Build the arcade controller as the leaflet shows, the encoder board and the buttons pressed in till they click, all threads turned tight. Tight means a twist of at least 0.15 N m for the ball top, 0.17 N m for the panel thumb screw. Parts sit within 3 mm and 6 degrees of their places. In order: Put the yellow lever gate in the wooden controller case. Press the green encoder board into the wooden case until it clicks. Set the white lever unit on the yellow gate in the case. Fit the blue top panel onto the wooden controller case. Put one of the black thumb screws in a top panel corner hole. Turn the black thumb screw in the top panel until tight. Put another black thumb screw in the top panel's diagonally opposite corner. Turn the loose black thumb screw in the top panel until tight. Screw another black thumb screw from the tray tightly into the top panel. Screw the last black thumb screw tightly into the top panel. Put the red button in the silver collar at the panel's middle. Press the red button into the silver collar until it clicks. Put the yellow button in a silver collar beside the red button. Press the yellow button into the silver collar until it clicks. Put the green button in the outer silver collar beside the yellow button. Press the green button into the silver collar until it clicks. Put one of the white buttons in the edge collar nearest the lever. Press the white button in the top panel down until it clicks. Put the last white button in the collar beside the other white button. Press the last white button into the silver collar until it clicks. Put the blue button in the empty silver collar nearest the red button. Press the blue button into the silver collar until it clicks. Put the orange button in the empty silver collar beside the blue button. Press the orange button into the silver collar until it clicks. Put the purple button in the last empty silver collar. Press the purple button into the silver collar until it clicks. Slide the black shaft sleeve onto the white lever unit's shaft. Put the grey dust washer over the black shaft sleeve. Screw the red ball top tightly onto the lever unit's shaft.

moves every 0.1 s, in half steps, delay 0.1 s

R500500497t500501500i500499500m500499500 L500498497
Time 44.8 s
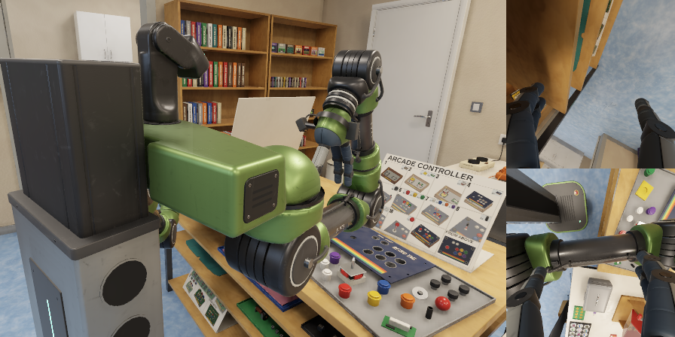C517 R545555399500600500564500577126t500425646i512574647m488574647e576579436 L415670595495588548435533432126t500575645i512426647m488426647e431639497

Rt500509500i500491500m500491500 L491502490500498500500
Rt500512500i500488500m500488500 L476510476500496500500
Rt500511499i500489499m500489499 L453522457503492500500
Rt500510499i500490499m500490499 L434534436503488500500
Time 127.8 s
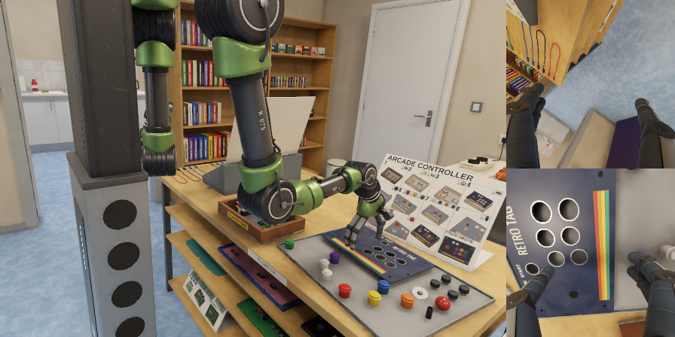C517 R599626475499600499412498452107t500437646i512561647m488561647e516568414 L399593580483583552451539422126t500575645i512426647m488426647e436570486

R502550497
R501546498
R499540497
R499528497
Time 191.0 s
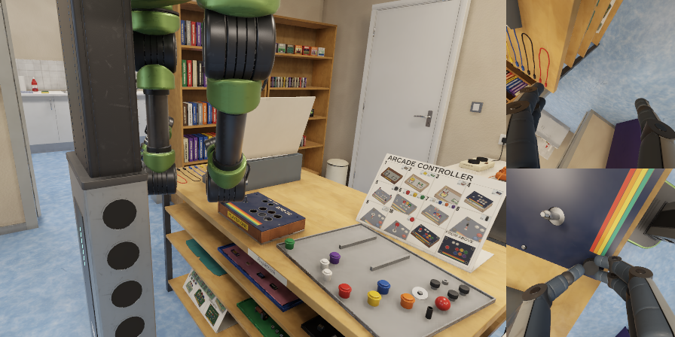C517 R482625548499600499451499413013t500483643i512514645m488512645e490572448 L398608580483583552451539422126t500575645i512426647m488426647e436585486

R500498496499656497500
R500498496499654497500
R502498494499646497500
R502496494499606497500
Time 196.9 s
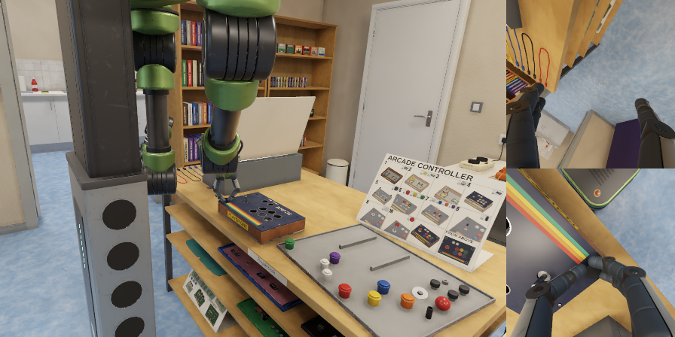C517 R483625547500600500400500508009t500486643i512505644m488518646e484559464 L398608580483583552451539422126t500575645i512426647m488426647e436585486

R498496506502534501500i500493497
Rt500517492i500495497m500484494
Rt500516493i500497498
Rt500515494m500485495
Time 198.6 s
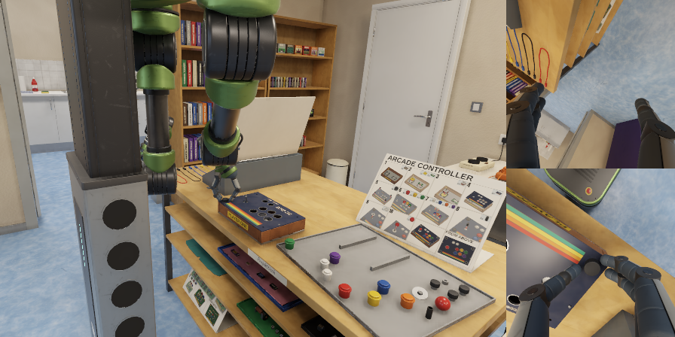C517 R483625548500600500404500527033t500477645i512526646m488528647e484554469 L398608580483583552451539422126t500575645i512426647m488426647e436585486

Ri500494500m500494500
R499488494i500493500
R500470496
R518456487t500497500i500501500m500502500
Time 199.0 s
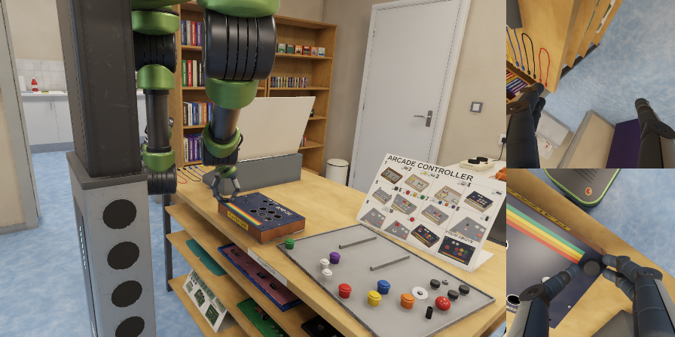C517 R483624548500600500404500527031t500476645i512524647m488524647e484555469 L399608580483583552451539422126t500575645i512426647m488426647e436585486

R548450466i500503500
R582456443500502500500
R604464427
R617472418
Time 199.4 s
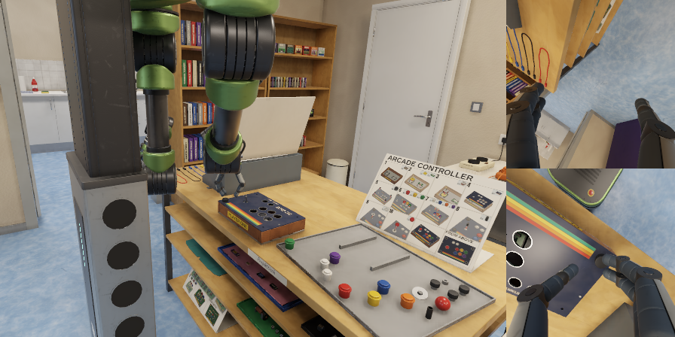C517 R488617544500600500404500527035t500473646i512525647m488525647e487561463 L398608580483583552451539422126t500575645i512426647m488426647e436585486

R621478416498502499500
R622480417
R622482417498502499500
R622486417
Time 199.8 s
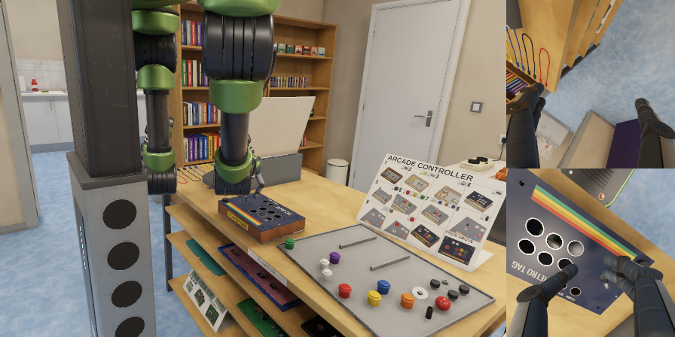C517 R508613532500600500404499528036t500473646i512526647m488526647e496571451 L399608580483583552451539422126t500575645i512426647m488426647e436585486

R623490415
R623492415499502497500
R623496415
R622498414
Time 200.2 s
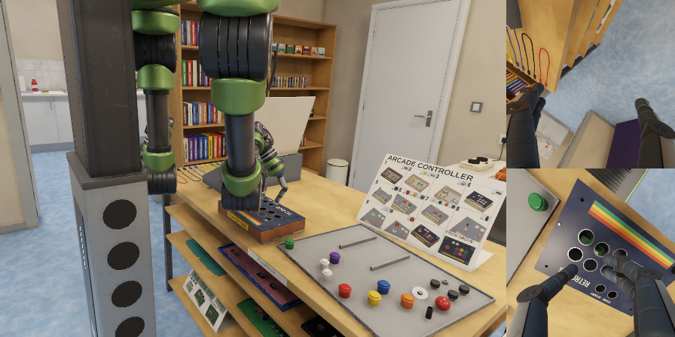C517 R528611519499600500404499528036t500473646i512526647m488526647e503577440 L399608580483583552451539422126t500575645i512426647m488426647e436585486

R623502415500502500500
R622504417
R622504417
R622504417499502497500
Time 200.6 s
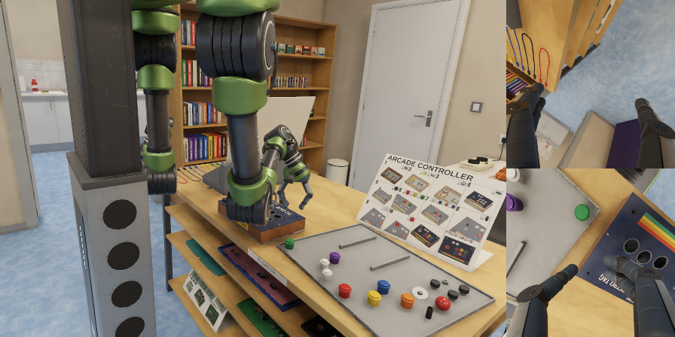C517 R548611505499600500404499529036t500473646i512526647m488526647e508580431 L399608580483583552451539422126t500575645i512426647m488426647e436585486

R623504415
R623506415499502497500
R623506415
R622506417500502500500
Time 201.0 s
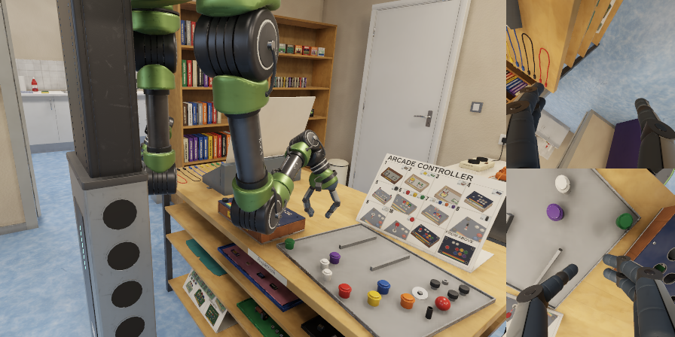C517 R568612492500600500405500530036t500473646i512526647m488526647e512581425 L399608580483583552451539422126t500575645i512426647m488426647e436585486

R622504417
R622504417501502498500
R621506416499502497500
R622508417
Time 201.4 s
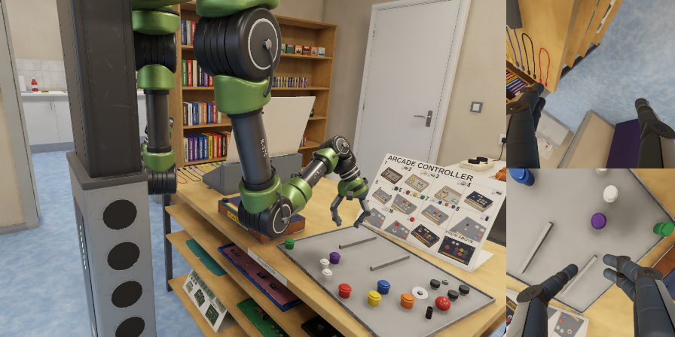C517 R588613479499600500405499531036t500473646i512526647m488526647e517581422 L399608580483583552451539422126t500575645i512426647m488426647e436585486

R622510417499502497500
R622512417
R622516417501502498500
R622518417501502498500
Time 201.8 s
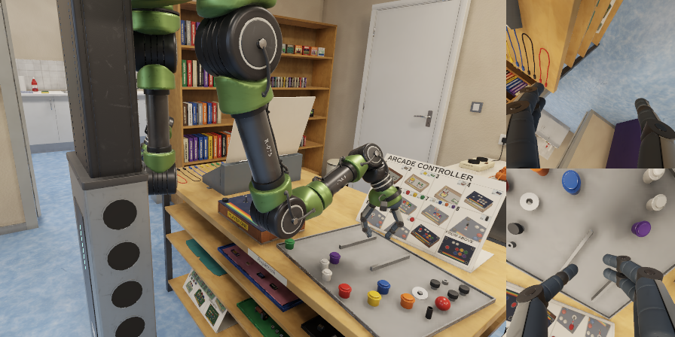C517 R607615466499600500405499532036t500473646i512526647m488526647e525580421 L399608580483583552451539422126t500575645i512426647m488426647e436585486

R621522416
R619524417499502497500
R618528419
R618528419499502497500
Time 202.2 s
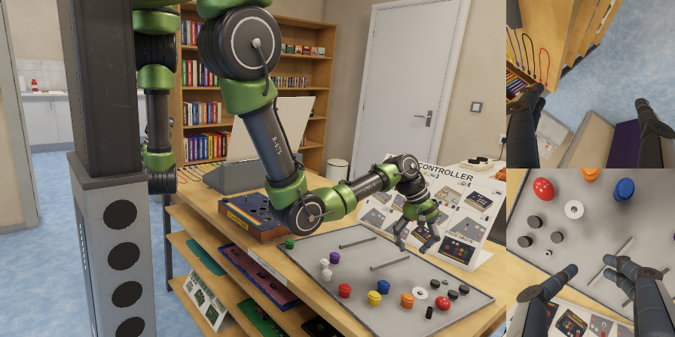C517 R627619453499600500406499533036t500473646i512526647m488526647e535576419 L399608580483583552451539422126t500575645i512426647m488426647e436585486

R618528419
R609526427501502498500
R589522438
R561514456
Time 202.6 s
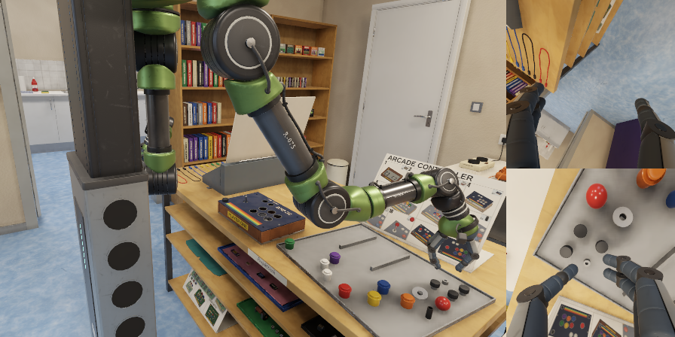C517 R647624440499600500406499534036t500473646i512526647m488526647e549569418 L399608580483583552451539422126t500575645i512426647m488426647e436585486

R534506477
hold
R502498497
R498498499
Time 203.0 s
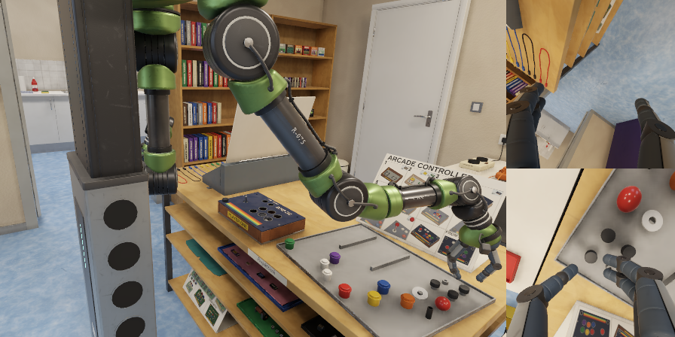C517 R655626435500600500406500534036t500473646i512526647m488526647e555565417 L399608580483583552451539422126t500575645i512426647m488426647e436585486

hold
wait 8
R497498501
hold
hold
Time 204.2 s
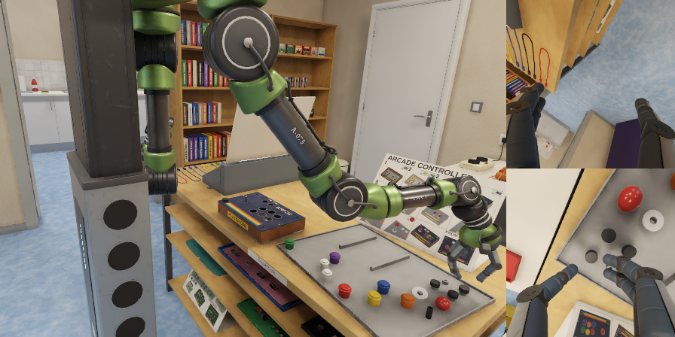C517 R655626435500600500406500534036t500473646i512526647m488526647e555565417 L399608580483583552451539422126t500575645i512426647m488426647e436585486

R499520497
R500538496
R500554496
R499550497
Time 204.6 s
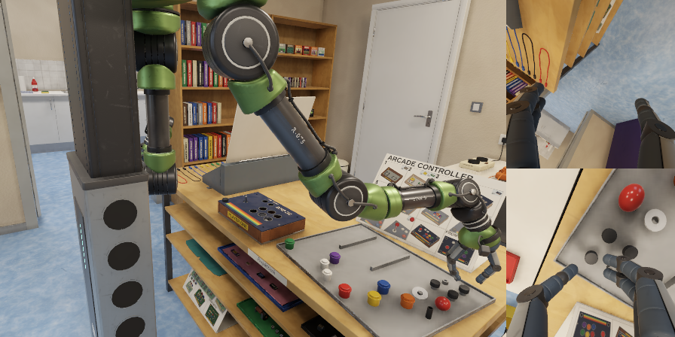C517 R655627435500600500406500534036t500473646i512526647m488526647e555565417 L399608580483583552451539422126t500575645i512426647m488426647e436585486

R498536499
hold
hold
Rt500504500i500495500m500495500
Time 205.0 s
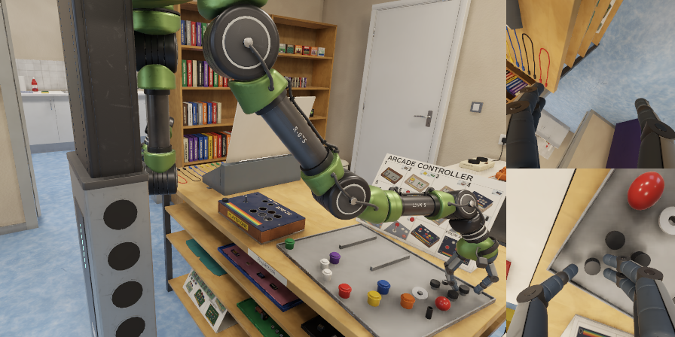C517 R655635434500600500406500534036t500473646i512526647m488526647e556564417 L399608580483583552451539422126t500575645i512426647m488426647e436585486

Rt500512500i500488500m500488500
Rt500504499i500497499m500497499
Rt500502500i500497500m500497500
Rt500501500i500499500m500499500
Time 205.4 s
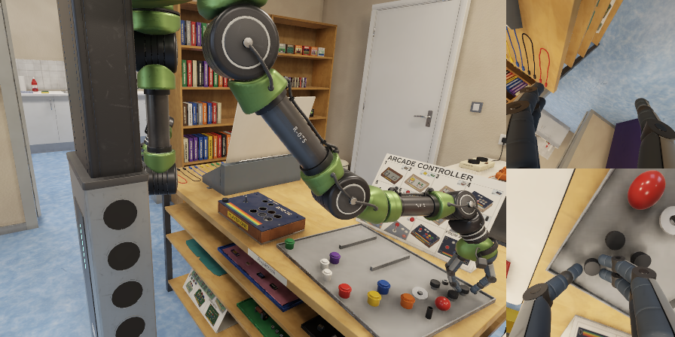C517 R655635434500600500406500534021t500481645i512519647m488518647e556564417 L399608580483583552451539422126t500575645i512426647m488426647e436585486

Rt500507499i500494499m500494499
Rt500503500i500497500m500497500
Rt500502499i500498499m500498499
Rt500506497i500495498m500495498
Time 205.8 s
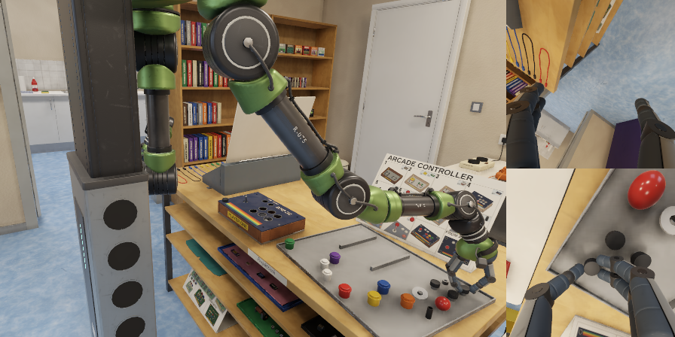C517 R655635434500600500406500534017t500483645i512517646m488517646e556564417 L399608580483583552451539422126t500575645i512426647m488426647e436585486

Rt500511496i500491497m500491497
Rt500511496
Ri500491497m500491497
hold
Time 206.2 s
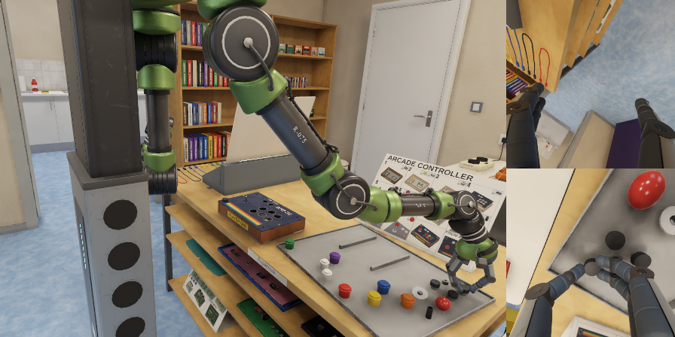C517 R655635434500600500406500534014t500484644i512516646m488515646e556564417 L399608580483583552451539422126t500575645i512426647m488426647e436585486

hold
R498480499
R498460499
R498432499
R498410499
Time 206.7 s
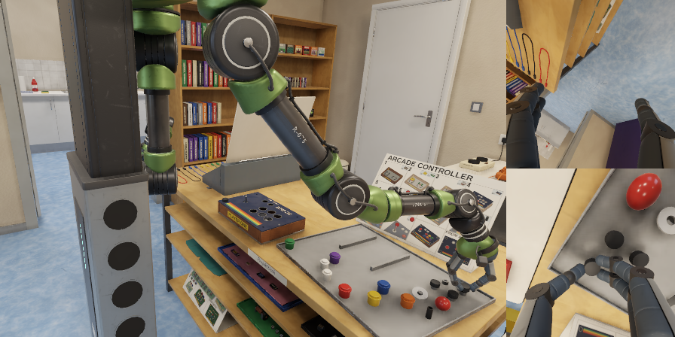C517 R655633434500600500406500534014t500484644i512516646m488515646e556564417 L399608580483583552451539422126t500575645i512426647m488426647e436585486

R498392499
R498386499
R498400499
R498420499
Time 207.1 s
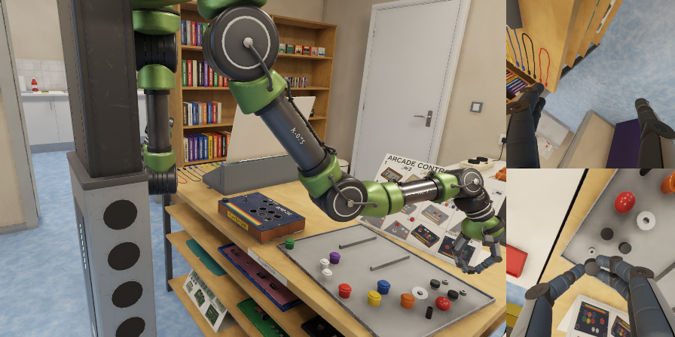C517 R655618434501600500406500534014t500484644i512516646m488515646e555565417 L399608580483583552451539422126t500575645i512426647m488426647e436585486

R498452499
R498474499
hold
hold
